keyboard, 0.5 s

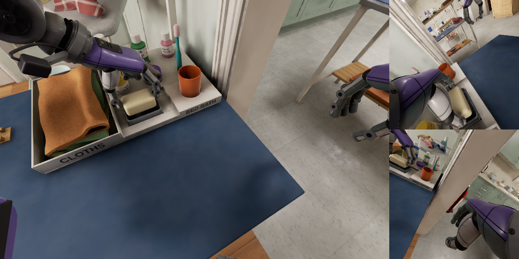R 264 233 173, 0 100 0, -22 0 98, 34, tips 15 22 124, 21 71 126, 4 71 125, -12 72 122. L -132 285 282, 0 100 0, -88 0 -47, 67, tips 15 -5 124, 24 -87 125, 6 -88 125, -10 -43 56. Base. Head 8 56. Camera 355, 0 83 56, 100 0 0

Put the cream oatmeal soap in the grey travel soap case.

L> f10 x15
